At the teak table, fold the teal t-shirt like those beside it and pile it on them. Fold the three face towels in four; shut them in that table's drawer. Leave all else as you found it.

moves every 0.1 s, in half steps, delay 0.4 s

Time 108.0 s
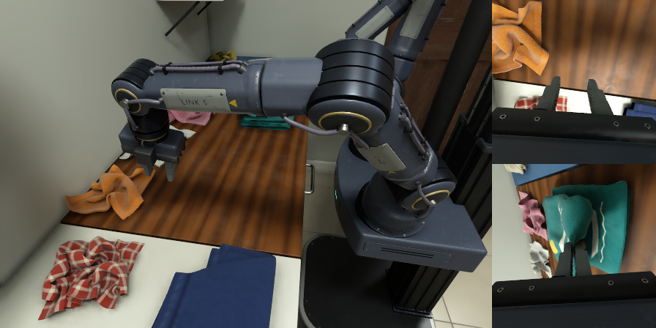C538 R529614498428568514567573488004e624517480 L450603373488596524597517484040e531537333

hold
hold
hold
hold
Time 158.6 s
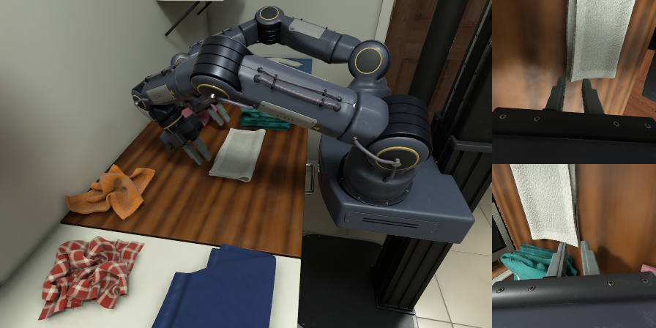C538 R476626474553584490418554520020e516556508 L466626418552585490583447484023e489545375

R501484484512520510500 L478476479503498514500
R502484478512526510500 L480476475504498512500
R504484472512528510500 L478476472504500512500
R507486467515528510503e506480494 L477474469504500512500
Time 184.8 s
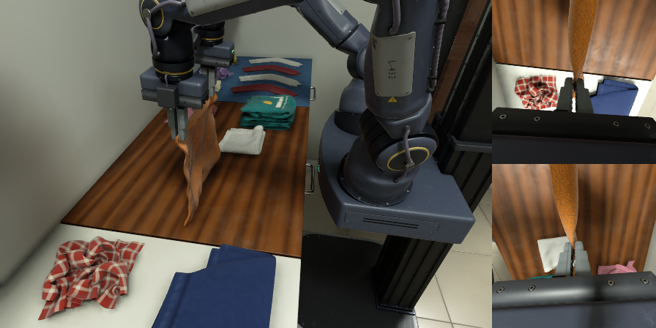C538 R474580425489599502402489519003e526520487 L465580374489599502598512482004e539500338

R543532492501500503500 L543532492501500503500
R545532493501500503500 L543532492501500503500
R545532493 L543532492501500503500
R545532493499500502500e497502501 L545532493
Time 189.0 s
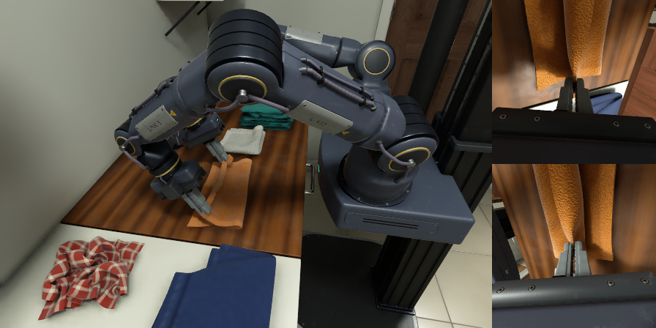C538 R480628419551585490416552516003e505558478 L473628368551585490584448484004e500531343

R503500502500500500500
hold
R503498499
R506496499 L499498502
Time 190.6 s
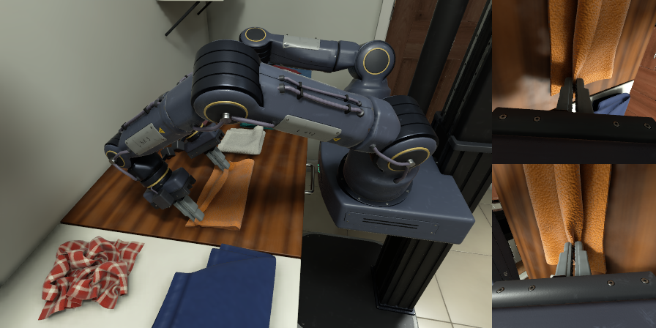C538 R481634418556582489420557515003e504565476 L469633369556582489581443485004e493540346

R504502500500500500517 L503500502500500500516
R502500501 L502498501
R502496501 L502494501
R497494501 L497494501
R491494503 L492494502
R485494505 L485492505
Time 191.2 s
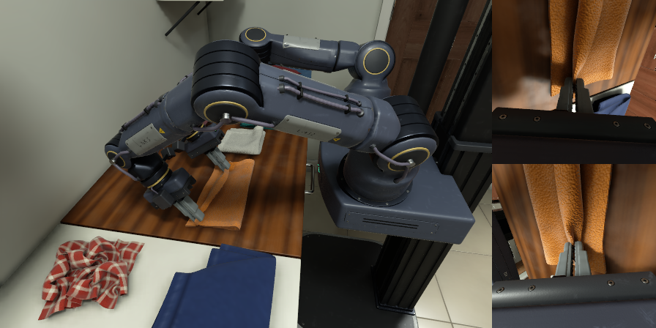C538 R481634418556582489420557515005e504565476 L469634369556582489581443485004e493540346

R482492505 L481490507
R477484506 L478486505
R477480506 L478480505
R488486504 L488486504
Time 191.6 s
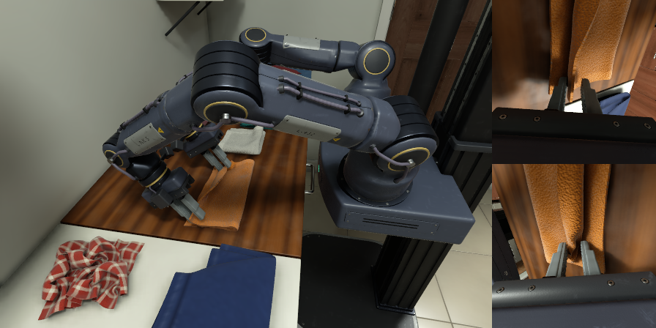C538 R480633418557582489420558515020e504565475 L467633369556582489581443485020e493541347

hold
R502498501 L502498501
R502498501
hold
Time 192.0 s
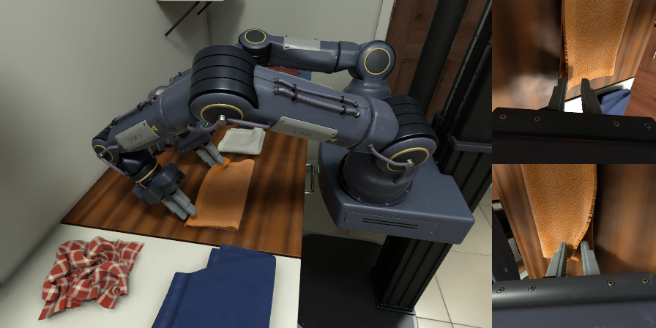C538 R475630419557582489420558515020e503565472 L462630370556582489581443485020e492542349

L502498501500500500503
R498490503501500503500 L497490501500498504500
R491478506502500508504 L490480501498494511504
R486470510501500513500 L484472502497490512500
R486470515503500514506 L483470501496488514506
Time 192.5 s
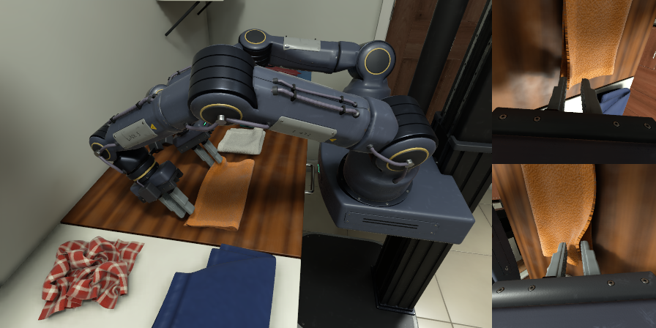C538 R474630419557582489420558515020e503565471 L462630370556582489581443485020e492542349

R485470519503500514500 L484472499496488517500
R486468522504500517500 L487472499496488517500
R487468525504500517500 L493476500496484517500
R488472530502500516504 L498482499496478514503
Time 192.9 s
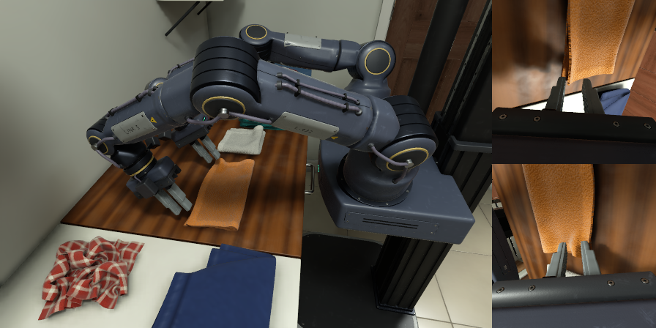C538 R472626420552585490417553516021e504562473 L459626370552585491584447489024e493539349

R488472540500500514500 L502484497497474512500
R491472551500500514500 L508486495497470512500
R495472563500500514500e523474557 L512486496497468512500
R499472575500500514500e527472562 L514486497498468511500
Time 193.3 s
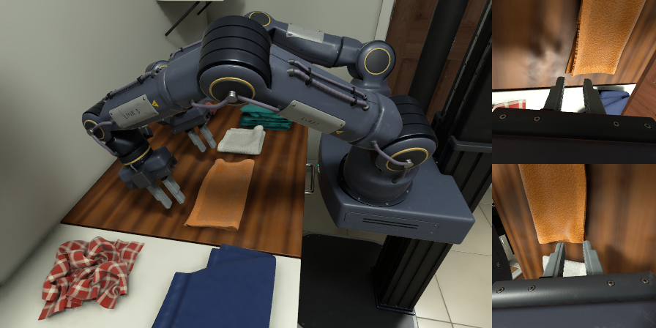C538 R469619425542591493411542517026e506554477 L456621370542591493591458499027e497532347

R499472587502502516500e533470567 L515488495498466511500
R501474591502500516503 L518490495497466512503
R500478595500500514500 L519492493497466512500
R502482596501500513504 L520492494498466511504
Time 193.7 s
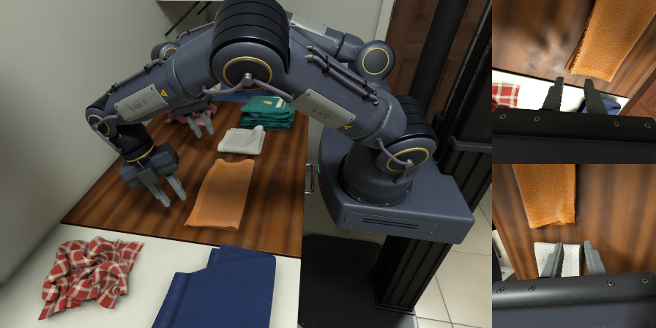C538 R466614435532595493407532517030e510547487 L457618369534594499592467521030e502526344

R502486596503500514500 L520494494498464511500
R502490589502500516500e545486553 L521496497497466512500
R500494585500500514500e541492548 L520498499497466508500
R497498582501502513500e536496540 L518500497500466504500
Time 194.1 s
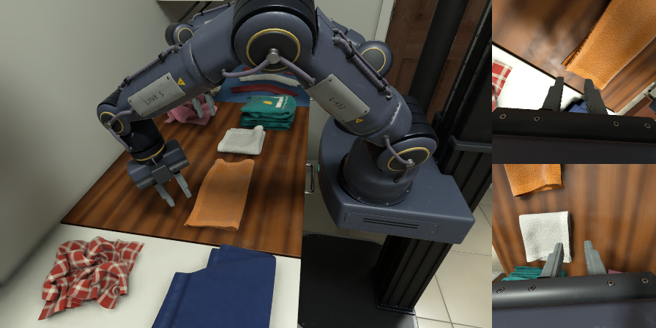C538 R466608455520598493404521518030e519540502 L460616367525597505586476545030e509519341

R497500574502502511500 L518504497501466503500
R497500574501500510500 L521508497502466501500
R498500573501500510500 L520512499502468501500
R499500571502500511500 L520516499502468501500
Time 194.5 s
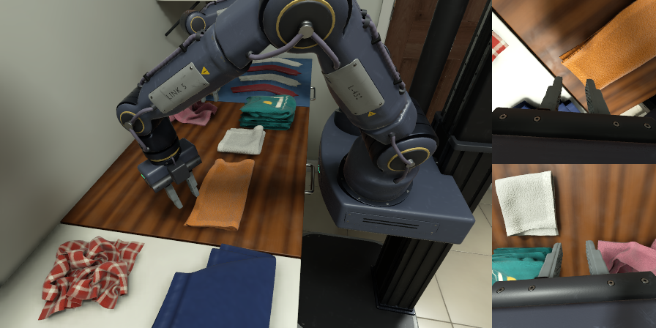C538 R466606476509599494402510518034e529536514 L465615367516598508572483567034e516513340

R498502565501500510500 L520516499501470503500
R499504564502500508500 L520516499501472503500
R500504559502500508500e521510523 L519516500502474501500
R499504557502500508500 L517518499502474501500
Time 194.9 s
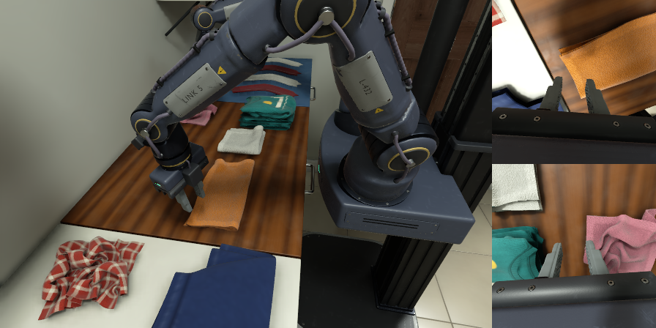C538 R464607493501600495402502519034e537535521 L468617366511599513552483584034e520510339

R498506551502500508500 L516518501502476501500
R499504547500500507500 L516516501502480501500
R501502532 L512510500501486503500
R501500513501502503500
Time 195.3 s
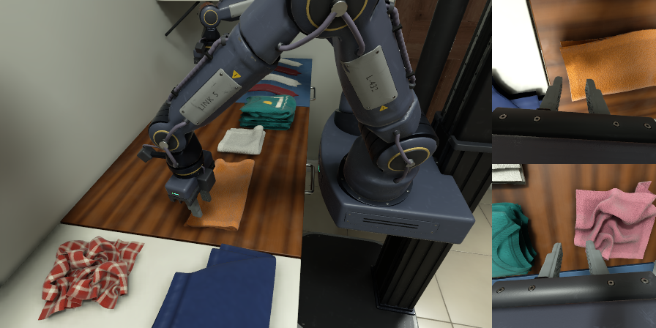C538 R464607507494600496402495518034e543535526 L472621366507599515533483593034e522509339

L503500499
hold
hold
hold
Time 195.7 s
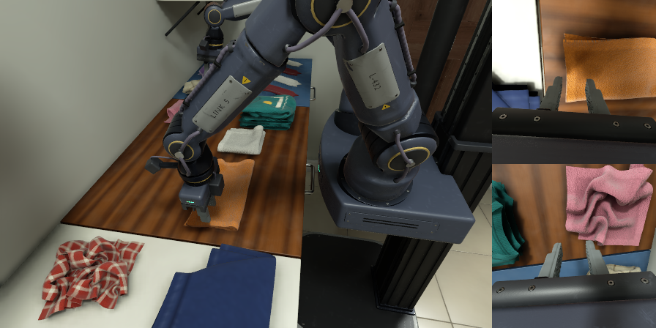C538 R463609517490599496402491519034e546537529 L475625366503598517519483597034e523508339

R502498497
L499500497
hold
R501498498
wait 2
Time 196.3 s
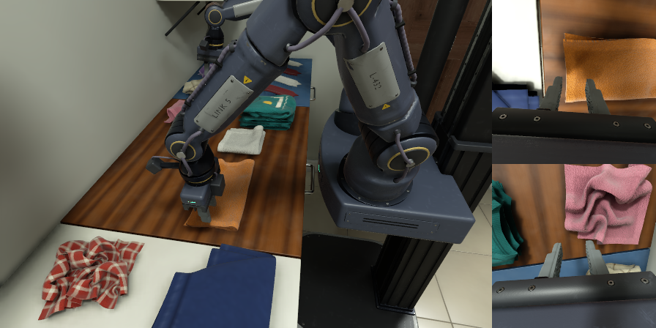C538 R463609517489599497402490519034e546536529 L475625366503598517518483597034e523508339

L502522501501500498500
L502544501
R501500498 L500554500503500499500
L500548500
L503530499
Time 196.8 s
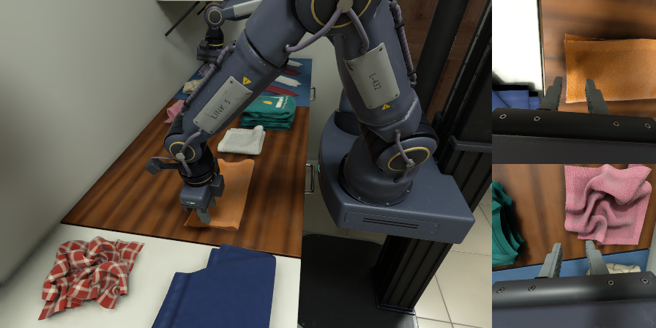C538 R463609517489599497402490519034e546536529 L475625366503598517518483597034e523509339

hold
hold
L503506499501500498494
hold
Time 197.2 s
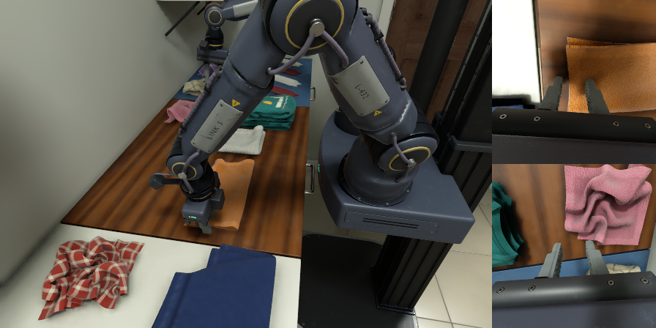C538 R463609516489599497402490519034e546536529 L475636366504598519518481596034e515514338

hold
hold
hold
L503504502
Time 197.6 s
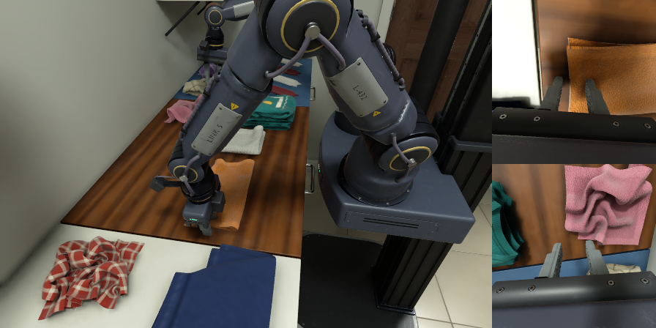C538 R463609517489599497402490519034e546536529 L475636366504598518518481597033e515515339

L502504504502500501493
L503504507
L505502508500500500492
L505502510
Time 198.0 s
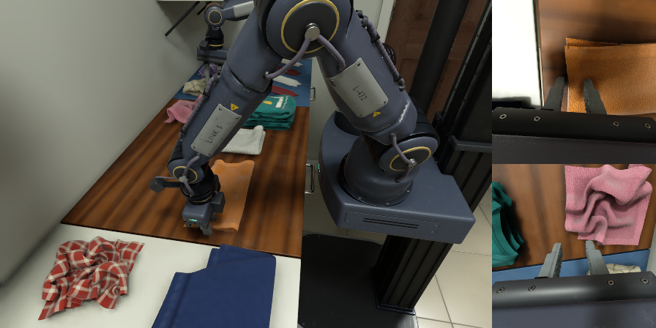C538 R463609516489599497402490519034e546536529 L475636366504598518518482597028e515515339

L505504508501500498494
L505504508
L506504509500500500495
L506504509500500500495
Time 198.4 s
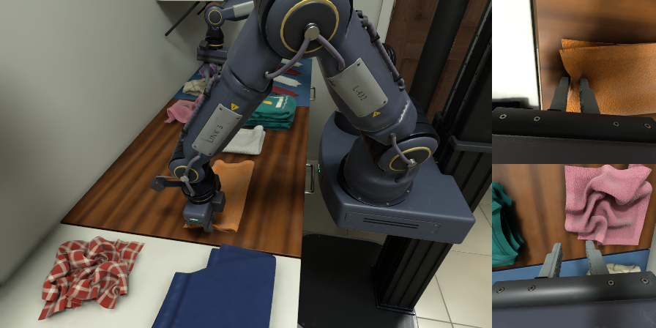C538 R463609516489599497402490519034e546536529 L475637367503598518518481597015e515515339

L506506509
L505506508
hold
L505506503
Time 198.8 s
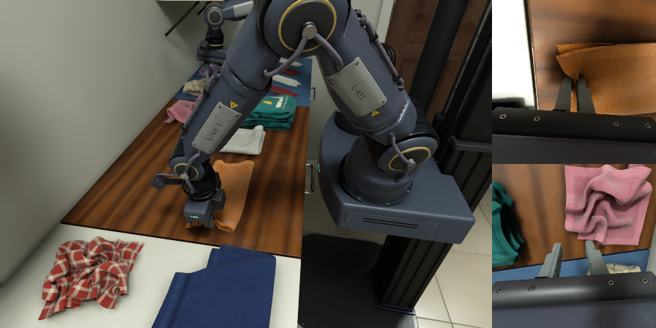C538 R463609516489599497402490519034e546536529 L475636368503598519518481597007e515514340

hold
hold
hold
L506486506497500501500
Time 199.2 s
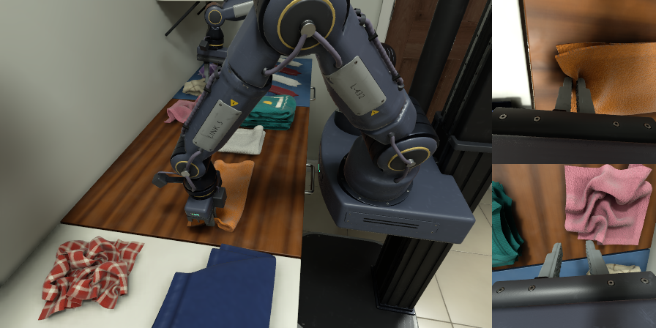C538 R463609516489599497402490519034e546536529 L475636369503598519518481596007e515514340

L505464510493500500500
L506450516490500501500
L506446520489500502500
L508444529486500503500
L510444540483500504490
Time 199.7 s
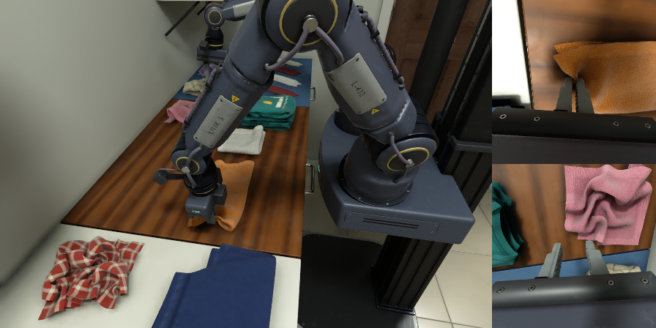C538 R463609516489599497402490519034e546536529 L476634370503598517518483597005e515513341

L511450550481500504500e520476539
L513456558478500505500
L514468564475500505500
L514482566473500504500
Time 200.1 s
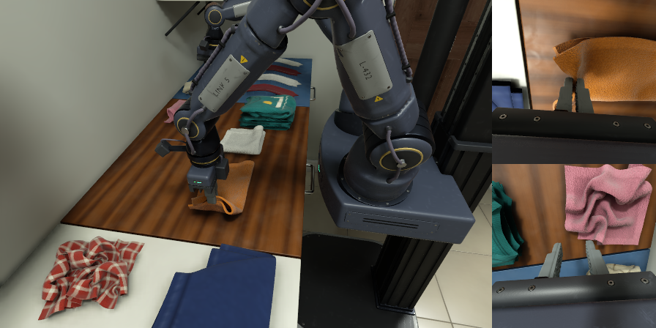C538 R463609516489599497402490519034e546536529 L477622376502600507519492598004e522506347

L514490571473500504500
L516498572475500505500
L516514567476500504500
L515526565478500505500
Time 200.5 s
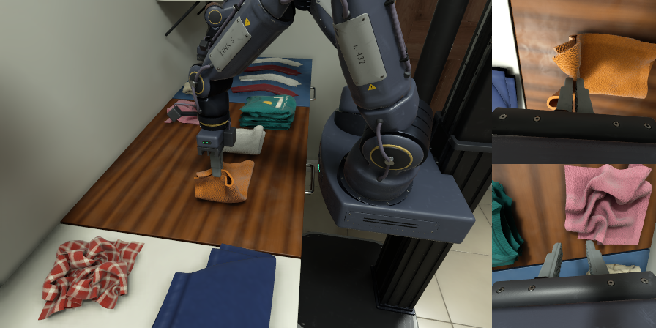C538 R463609517489599497402490519034e546536529 L479614389498599490519510598004e526501358

L511536560481500504500
L510540551485500505500
L510542544486500503500
L510542540489500502500
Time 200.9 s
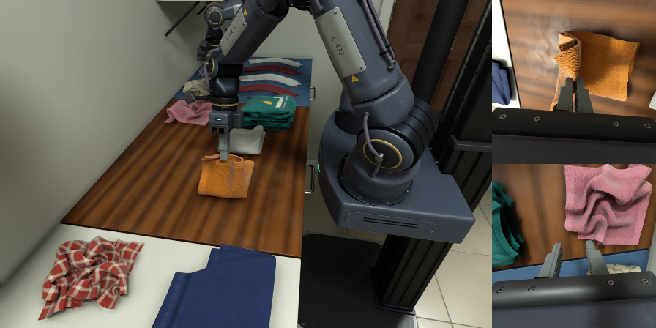C538 R463609517489599497402490519034e546536529 L482615405495596471518529594004e522503376

L509540534492500502500
L507534526492500502500
L506518513
L502506504
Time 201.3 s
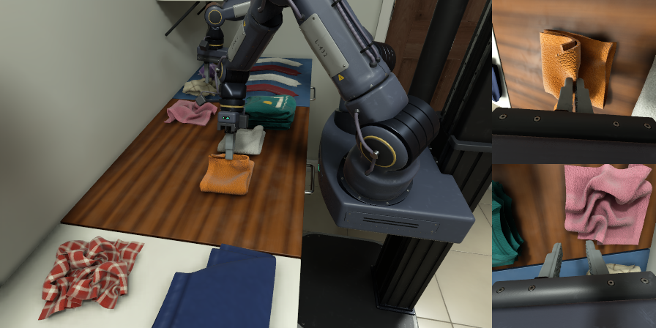C538 R463609517489599497402490519034e546536529 L484624417492591460517541590004e519511395

hold
hold
L502502504497500501500
L503504509
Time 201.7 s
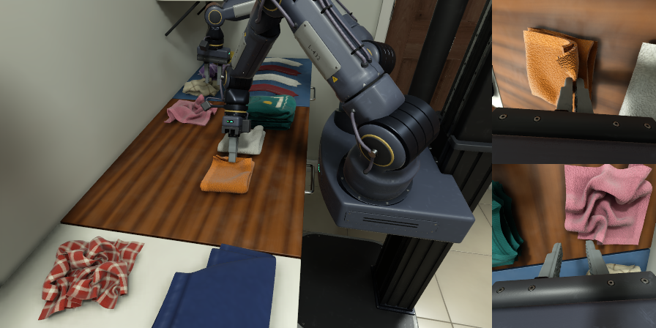C538 R463609517489599497402490519034e546536529 L485630422492589455516546587004e518518405

L504506512496500500500
L505506510494500501500
hold
hold
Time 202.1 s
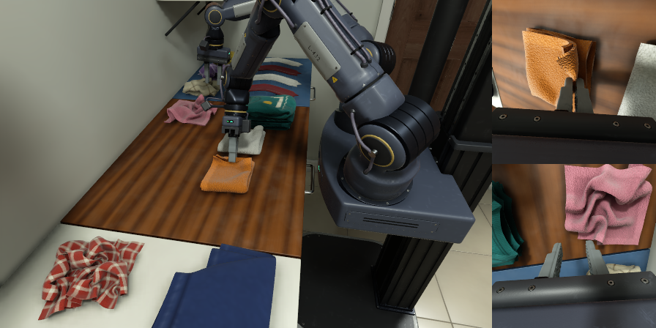C538 R463609517489599497402490519034e546536529 L485631422492589454516546587004e518518406

hold
hold
hold
hold
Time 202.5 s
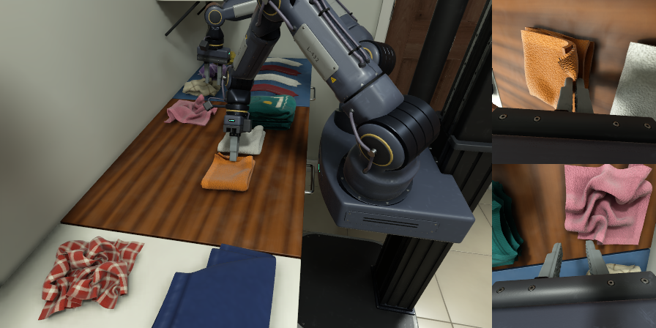C538 R463609517489599497402490519034e546536529 L486632425491587452516549586004e518521409

hold
L502500497500500500512
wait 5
L501498498500500500510
L501496498
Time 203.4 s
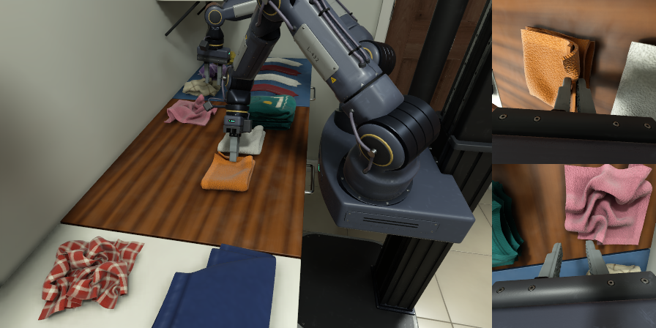C538 R463609517489599497402490519034e546536529 L486632424491587452516549586015e518521409

L502494501
L501494506
L504492512
L506490516
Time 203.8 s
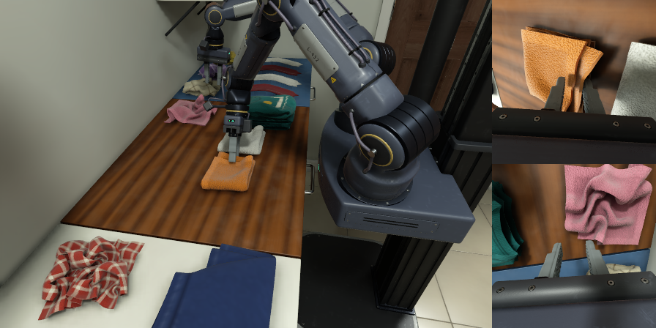C538 R463609517489599497402490519034e546536529 L486632424491587452516549586026e518521409

L506484523500500500503
L506476523
L505464522
L504452519
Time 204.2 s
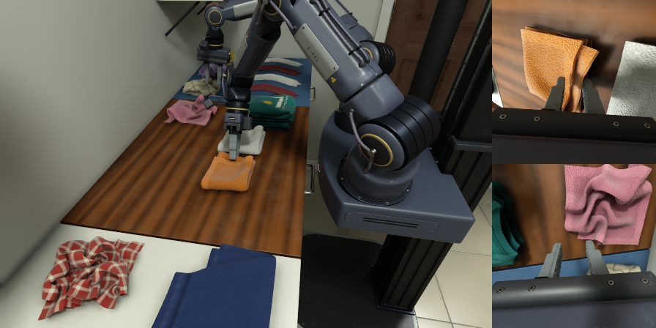C538 R463609517489599497402490519034e546536529 L486630427491587452516549586026e518521410

L504460512
L504480505
hold
hold
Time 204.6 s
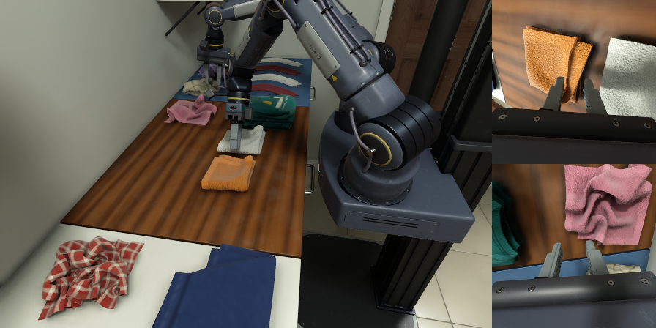C538 R463609517489599497402490519034e546536529 L487624432491587452516549586029e520519411

hold
R501498498 L496496507504508498500
R501500498500502500500 L492494516507514497500
L489494521508516495500
R501500498499502502500 L488494523507518493500
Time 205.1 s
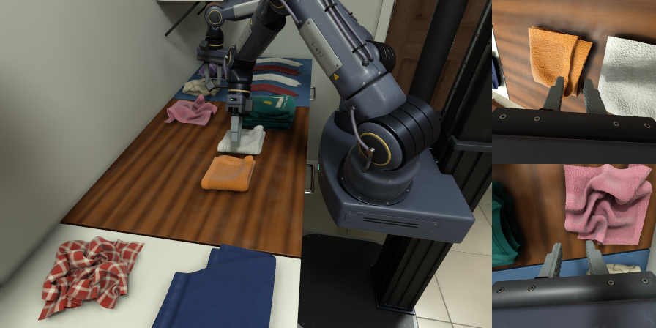C538 R463609517489599497402490519034e546536529 L488620433491587452516549586029e522518410

R500502500499504502500 L488494526507520493500
R500502500499504502500 L488494526509520494500
R500504500497504501500 L487496527509522494500
R500504500497504501500 L486494529509524494500
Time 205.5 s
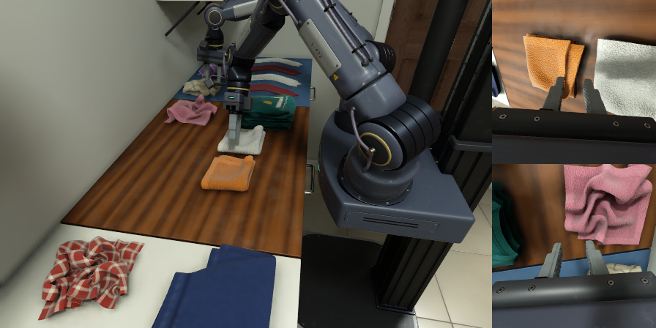C538 R463609517489599497403490520034e546536529 L486620437490589456525545586029e521518409

R499504502499504502500 L486494529510524492500
R500504500499504502500 L483494530513524491503
R500504500499506502500 L483496530512524493500
R499506502 L485496531510526492500
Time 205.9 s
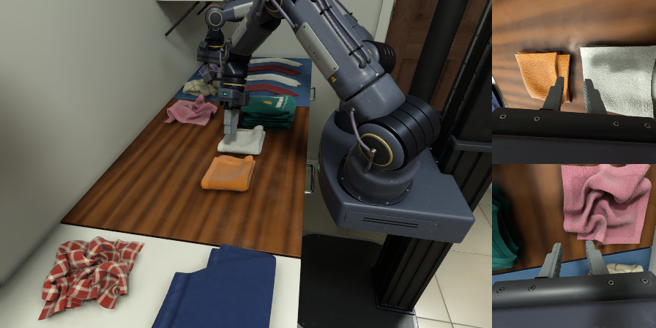C538 R463610517488599495403489523034e546537530 L483619443488592463540538583029e519519408

R499506502499504502500 L483498530510528492500
R499506502497506501500 L483498530512528493500
R499508502 L484498528509528497500
R499508502499502502500 L484498528508530498500
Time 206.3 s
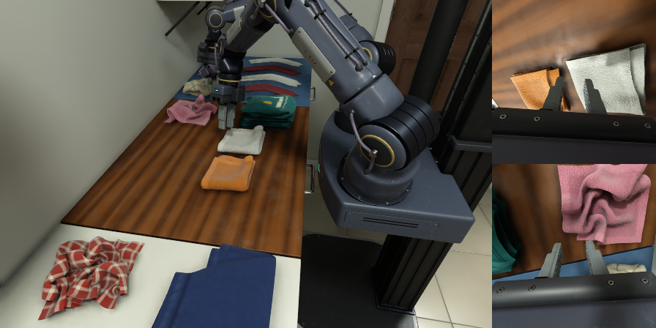C538 R462612518487599495404489527034e546537530 L479618450488595473557529577029e516520406

R497508501 L484500528507530500500
R496508502500502500500 L485500524507530500500
R496510502 L485500524507532500500
R496510502 L485500524507532500500e483516494
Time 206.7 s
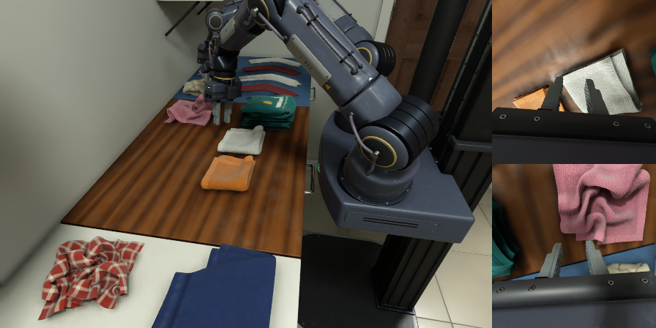C538 R462614518486599494405489530034e546539531 L475618457488598482574521564032e513523405

R495512504 L487500525506530502500e483518494
R495512504 L485500524506530502500e484516495
R495512504 L486500522507530500500e486516496
R496512502 L486502522507530500500
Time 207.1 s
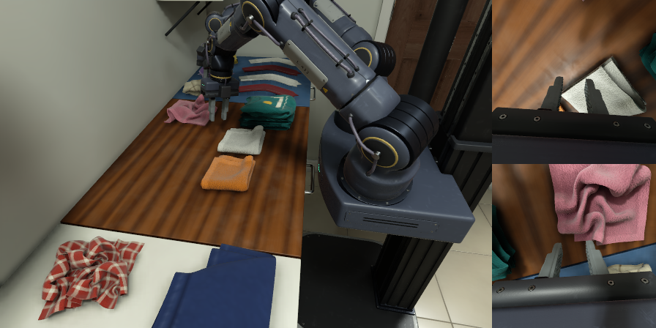C538 R461616519486599493406489531034e545540531 L471618463485598491587517546032e510525405

R499512502 L485504524507530500500
R498510503 L485502524507528500500
R498510503 L485502524507528500500
R497510501 L487502525507528500500
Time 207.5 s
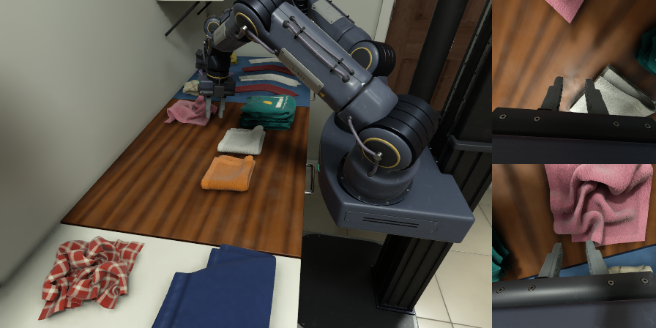C538 R459619521486599493406488531034e544543531 L468618469484599499596516525032e507528404

R498510499 L485502524506526502500
R498510499 L484504525506524502503
R500510500 L483504527506524502500
R500508500e497516505 L485506526506522499500
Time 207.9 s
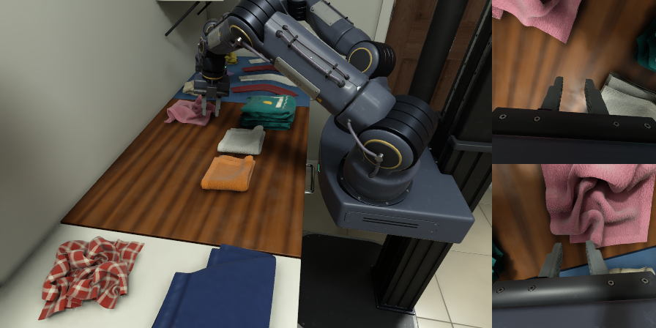C538 R458622522486599493406489531034e543545531 L464619474485599508599515504032e504533403

R500508500 L484514528504514500500
R500508500 L483526530502504501500
R498508499 L482534531
R498506499 L484536528
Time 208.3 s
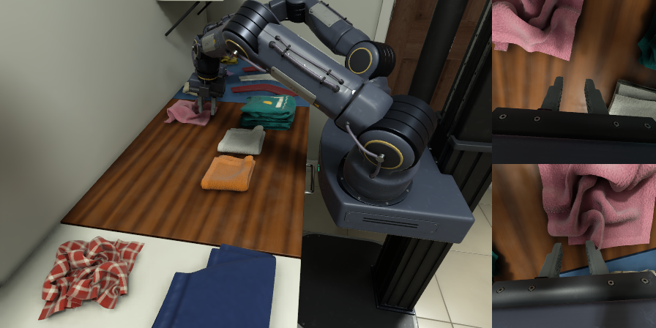C538 R458625522486599493406489531034e542546531 L460620481487598514598515485032e501539405

R501502498 L492522516
L498506503
hold
hold
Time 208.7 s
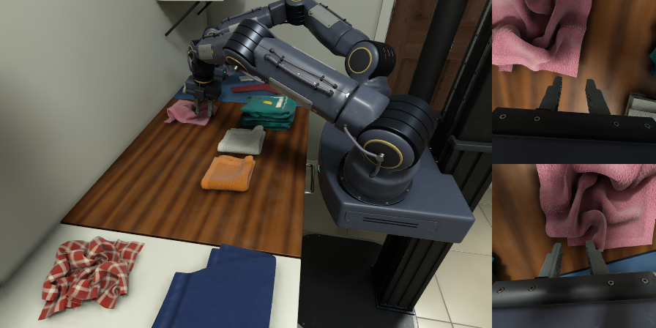C538 R457627522486599493406489531034e541549532 L455627488488598516597515479035e501552414

R501516498 L501514498
R499536497 L503530499
R498544499 L503536499
R499538497 L503532499
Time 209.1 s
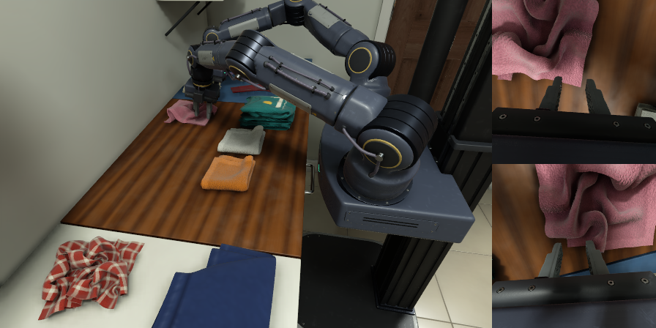C538 R457628522486599493406488531034e541549532 L455629490488598517597515479035e501553415

R502522497 L501520498
hold
hold
R501504498500500500494 L501508498500500500493
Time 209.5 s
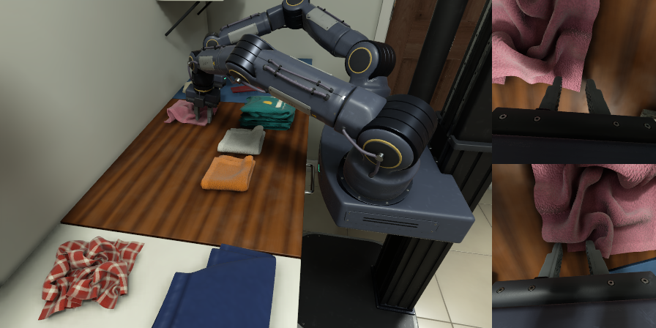C538 R457634523486599493406489531034e540552532 L455635490488598517597515479035e501556415

hold
hold
hold
R500504500502500501497
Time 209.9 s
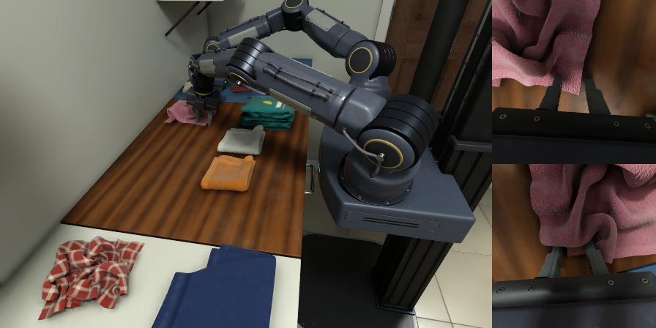C538 R457637522486599494406488531034e539553532 L455636490488598517597515479035e501557416

hold
R498502499499500502494 L496506500502500504493
R496502500 L493506500
R493502500502500501493 L490504501501500503490
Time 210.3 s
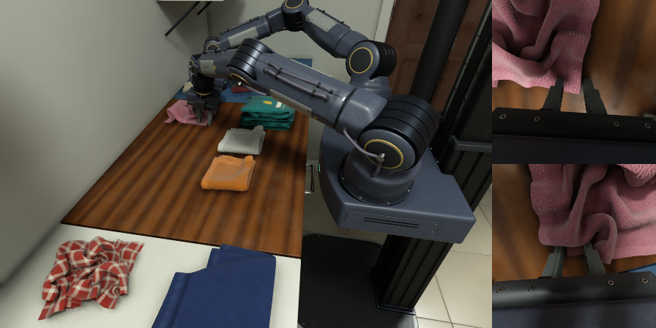C538 R457637522486599493406489531028e539554532 L455636490489598516597514479028e501558416

R492502502502500501500 L487504501501500503490
R494502501499500502495 L491504499502500501496
R493502500 L491504499
R494502501500500500495 L488504500501500503493
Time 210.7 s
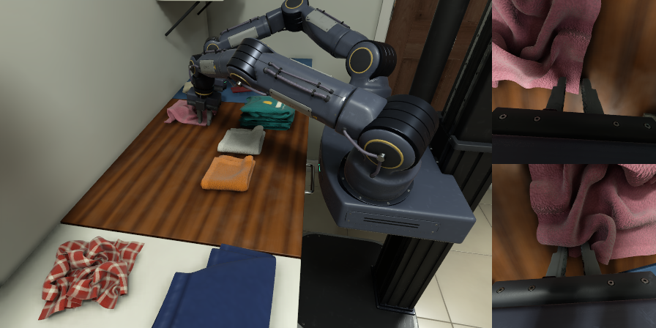C538 R457637522486599493406489531020e539554532 L455636490489598517597515479023e501558416

R496502500 L490504501
R496502500 L494504498
R494502498
L498504496
